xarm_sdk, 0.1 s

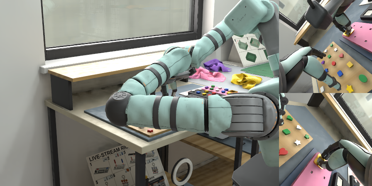R 599 -67 61, 1 -1 -100, 99 -12 1, 12, tips 13 28 104, 18 52 105, 3 53 105. L 544 71 81, 0 0 -100, -99 14 0, 81, tips 13 10 103, 18 -86 105, 4 -89 105. Base. Camera -217 1031 479, 64 -72 -28, -75 -66 0
right.set_servo_cartesian([599.3, -67.2, 60.5, 179.2, 0.5, 83.2])
right.set_gripper_position(127)
right.move_thumb(12.7, 27.7, 103.7)
right.move_index(17.6, 52.0, 104.7)
right.move_middle(3.2, 52.7, 104.6)
left.set_servo_cartesian([544.2, 71.0, 81.5, -180.0, -0.3, -97.8])
left.set_gripper_position(850)
left.move_thumb(12.6, 10.2, 103.3)
left.move_index(17.7, -86.1, 105.2)
left.move_middle(3.6, -89.5, 104.9)
base.move(0.0, 0.0, 0.0)

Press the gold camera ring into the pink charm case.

right.set_servo_cartesian([598.5, -65.5, 59.0, 179.5, 0.1, 81.7])
right.set_gripper_position(162)
right.move_thumb(12.7, 24.7, 104.7)
right.move_index(17.6, 52.7, 104.9)
right.move_middle(3.5, 53.7, 105.0)
left.set_servo_cartesian([544.3, 71.1, 81.3, -180.0, -0.2, -97.8])
left.move_thumb(12.7, 9.5, 103.4)
left.move_index(17.8, -89.2, 104.0)
left.move_middle(3.6, -89.7, 104.9)
base.move(0.0, -0.2, 0.0)
